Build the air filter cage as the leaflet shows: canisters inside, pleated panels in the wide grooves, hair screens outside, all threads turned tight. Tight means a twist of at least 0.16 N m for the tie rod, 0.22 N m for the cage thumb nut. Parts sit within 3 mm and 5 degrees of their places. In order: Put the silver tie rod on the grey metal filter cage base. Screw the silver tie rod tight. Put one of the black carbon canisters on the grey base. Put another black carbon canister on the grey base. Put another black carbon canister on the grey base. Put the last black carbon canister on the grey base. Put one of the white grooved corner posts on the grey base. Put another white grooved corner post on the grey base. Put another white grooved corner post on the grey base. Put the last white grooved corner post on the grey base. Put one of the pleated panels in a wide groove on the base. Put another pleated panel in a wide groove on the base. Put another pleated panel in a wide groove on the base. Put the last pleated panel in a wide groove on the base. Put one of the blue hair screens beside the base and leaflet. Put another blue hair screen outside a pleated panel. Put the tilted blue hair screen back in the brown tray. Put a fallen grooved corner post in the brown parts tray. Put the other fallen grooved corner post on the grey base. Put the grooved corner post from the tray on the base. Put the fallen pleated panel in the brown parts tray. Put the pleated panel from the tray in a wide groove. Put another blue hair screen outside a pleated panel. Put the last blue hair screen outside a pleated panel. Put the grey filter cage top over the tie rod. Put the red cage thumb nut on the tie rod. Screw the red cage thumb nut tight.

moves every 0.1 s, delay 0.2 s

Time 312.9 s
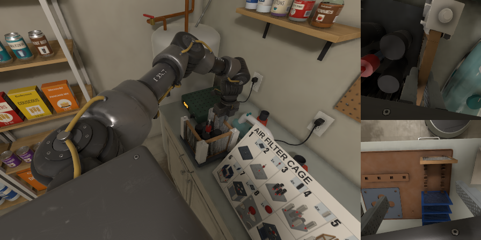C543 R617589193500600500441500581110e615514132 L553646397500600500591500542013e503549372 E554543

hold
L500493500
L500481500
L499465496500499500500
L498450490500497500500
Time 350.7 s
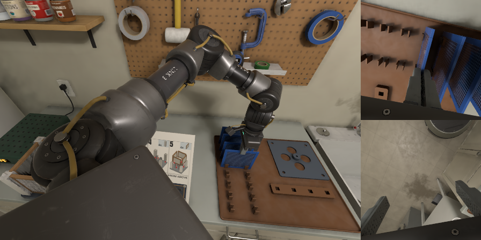C543 R617589193500600500441500581110e615514132 L566644355500600500510500600003e514543366 E554543

L499451500
L499444499e491462496
L500441499e490460494
L500440500e491462492
L500440500e491463490
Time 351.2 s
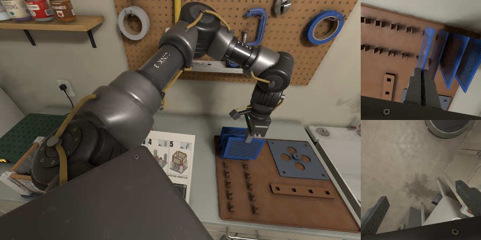C543 R617589193500600500441500581110e615514132 L566619355500600500510500600003e509527365 E554543

L500441500500497500500e492458485
L500442500500493500500e493457482
L500441500500487500500e493456478
L499443500500483500500e493460478
L498450502500481500500e493465478
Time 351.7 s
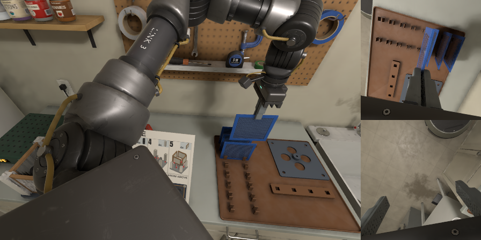C543 R617589193500600500441500581110e615514132 L566589355501600500500500600003e504506357 E554543

L495459506500481500500e493473482
L492474512500484501500
L490487514500489500500
L493497510
L497500505500498500500
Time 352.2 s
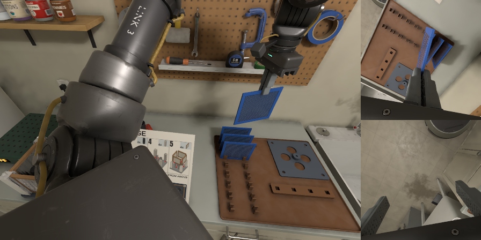C543 R617589193500600500441500581110e615513133 L563571358500600500472500596003e500495351 E554543

hold
hold
hold
hold
hold
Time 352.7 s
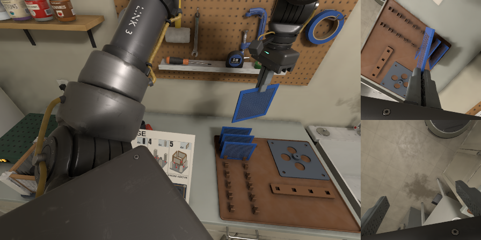C543 R617589193500600500441500581110e615513133 L562571359500600500470500595003e500495352 E554543

B500500504
B500500512
B500500521
B500500529
R499499502 L498500501 B500500537
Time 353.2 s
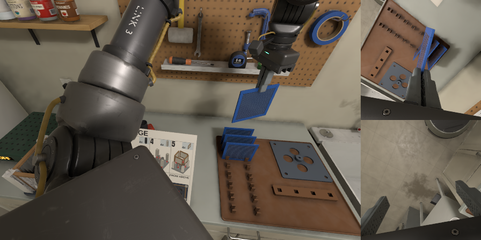C543 R617589193500600500441500581110e615514133 L562571359500600500470500595003e500495352 E554543

B500500545
B500500552
R500500501 L499499501 B500500558
L499499501 B500500563
B500500569
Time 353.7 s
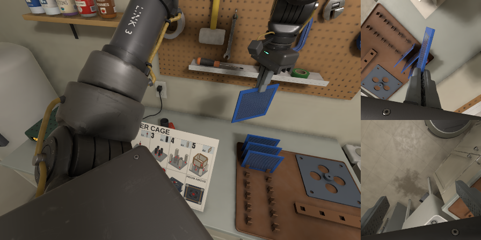C543 R617589193500600500441500581110e615513133 L562571359500600500470500595003e499495351 E554543

B500500573
B500500577
R499499501 L498500501 B500500580
B500500581
B500500581
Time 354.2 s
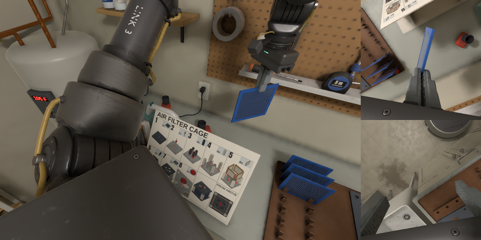C543 R617589194500600500441500581110e615513133 L562571360500600500470500595003e499495352 E554543

B500500581
B500500582
B500500581
B500500578
R499500500 B500500574
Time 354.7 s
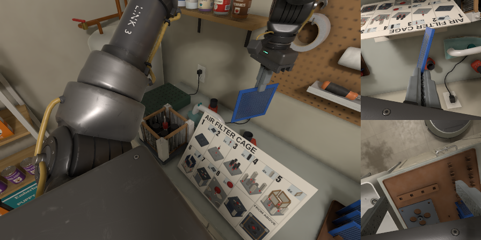C543 R617589194500600500441500581110e615513133 L561571360500600500470500595003e499495352 E554543

L500500499 B500500570
B500500564
B500500558
R500500498 B500500554
B500500546
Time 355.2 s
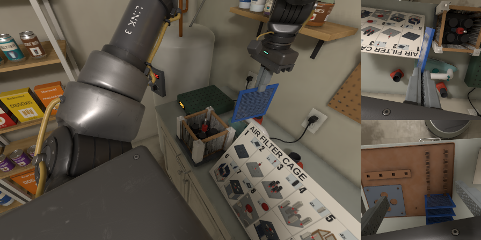C543 R617589194500600500441500581110e615513133 L562571360500600500470500595003e499495351 E554543

L500499499 B500500539
B500500531
R500500499 L501499499 B500500523
R500500498 B500500515
L502500498
